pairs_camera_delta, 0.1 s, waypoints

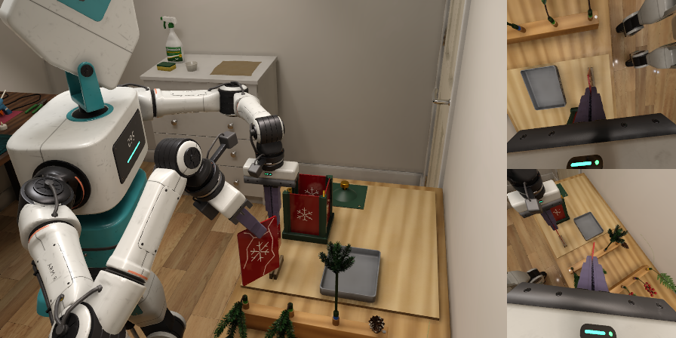R 8 120 963, 50 54 67, 58 37 -73, 2. L 54 130 1254, 7 86 50, -95 -9 29, 2. Base. Camera 924, -7 -86 -50

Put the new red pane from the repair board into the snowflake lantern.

R: position x=+0 y=+0 z=+0 grip=-2 | L: position x=-1 y=-53 z=-20 rotation rx=+0.0 ry=+0.1 rz=+0.4 grip=-2 | base forward=+0 left=+0 turn_left=+0.0
